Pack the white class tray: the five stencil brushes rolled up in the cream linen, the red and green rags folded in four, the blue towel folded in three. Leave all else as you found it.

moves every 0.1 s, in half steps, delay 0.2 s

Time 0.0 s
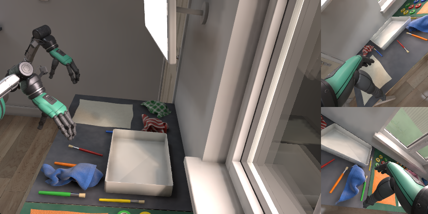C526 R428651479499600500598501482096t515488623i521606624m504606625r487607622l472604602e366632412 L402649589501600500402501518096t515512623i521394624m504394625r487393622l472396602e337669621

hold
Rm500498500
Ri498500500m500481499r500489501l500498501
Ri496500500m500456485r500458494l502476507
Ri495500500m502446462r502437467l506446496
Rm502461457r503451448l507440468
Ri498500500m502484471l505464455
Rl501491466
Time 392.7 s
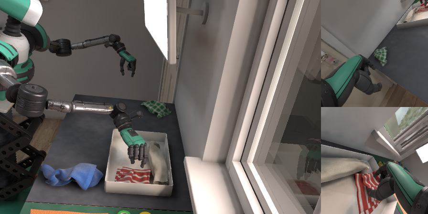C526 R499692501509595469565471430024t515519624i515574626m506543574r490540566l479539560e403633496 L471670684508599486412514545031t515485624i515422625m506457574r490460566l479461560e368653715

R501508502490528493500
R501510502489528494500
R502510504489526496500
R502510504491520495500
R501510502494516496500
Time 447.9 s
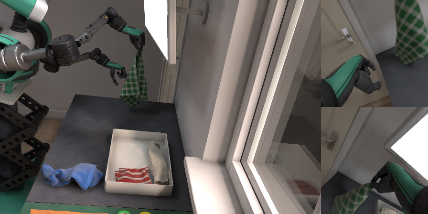C526 R485618634532595500595468502000t511543624i517551625m507545563r490543556l478542551e415604556 L462682680536590475407535492024t515480624i515426626m506457574r490460566l478461560e350681719

R465498509501518506500 L484492523506520504500
R461498511501520506500 L485490520506520504500
R458498510501520506500 L484492518504520505500
R457498513501520506500 L484492518506520504500
R457498513501520506500 L483492516506520504500
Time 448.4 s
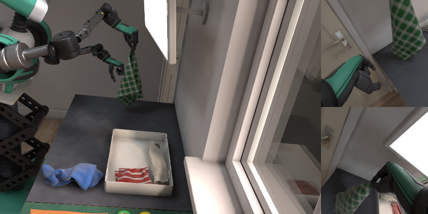C526 R476617636526596496595473485000t511543624i517550625m507545563r490543556l478542551e414601562 L458679686527593474406531512024t515480624i515426626m506457574r490460566l478461560e347673728

R457498513501520506500e489476529 L483492516506518504500
R458498510502520508500e485468525 L485494516506516504500
R460498509501520506500e482466524 L486494513505516502500
R463498510501518506500e481468522 L485494511505516502500
R467498509501516506500e482472519 L487496510503514503500
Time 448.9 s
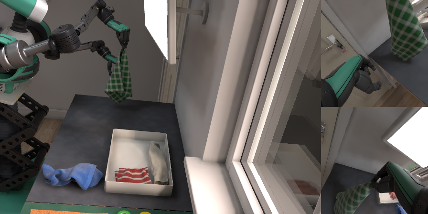C526 R465617639520598493592479467000t510543624i517550625m507545563r490543556l478542551e412596569 L454678690520595476408527530024t515480624i515426626m506457574r490460566l478461560e346667733

R472496506502514504500e485478516 L490494511503512501500
R477498506502510504500e489484514 L491496509503510501500
R486500504502506504500 L495498504503506501500
R496498500
hold
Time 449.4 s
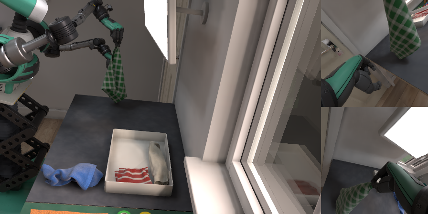C526 R457617641516598492588482456000t510543624i517550625m507545563r490543556l478542551e408590573 L450677693516596477412524541024t515480624i515426626m506457574r490460566l478461560e345664735

hold
hold
hold
hold
hold
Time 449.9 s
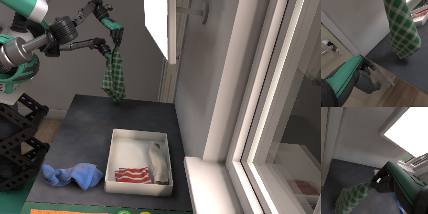C526 R457617641515599492588483455000t510543624i517550625m507545563r490543556l478542551e408589574 L450677693516596477412524541024t515480624i515426626m506457574r490460566l478461560e345664735

hold
hold
hold
hold
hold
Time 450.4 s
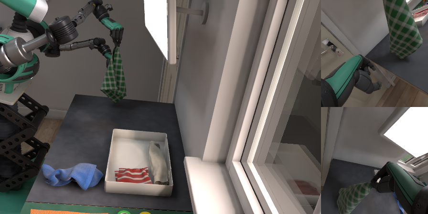C526 R457617641515599492588483455000t510543624i517550625m507545563r490543556l478542551e408590574 L450677693516596477412524541024t515480624i515426626m506457574r490460566l478461560e345664735

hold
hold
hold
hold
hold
